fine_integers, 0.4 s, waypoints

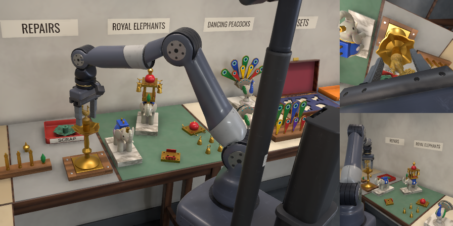R 563 227 209, 0 1 -100, -29 96 1, 64. Base. Camera -399 838 807, 61 -66 -45, -70 -71 8
56295,22747,20850,4583,-31079,-170,6354,0,0,0

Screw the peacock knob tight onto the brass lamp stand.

56309,22792,20872,12201,-28988,-105,2414,-8,15,1
